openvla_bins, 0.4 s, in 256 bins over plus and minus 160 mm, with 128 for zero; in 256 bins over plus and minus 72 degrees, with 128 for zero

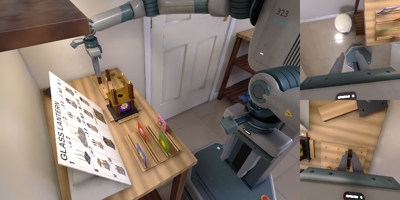R -294 -148 1013, 0 76 65, -50 -56 65, 17. L 226 173 486, 1 75 66, -50 -57 65, 46. Base. Camera 630, -1 -75 -66

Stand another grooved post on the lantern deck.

128 108 110 128 128 128 20 128 128 128 128 128 128 91 128 128 128
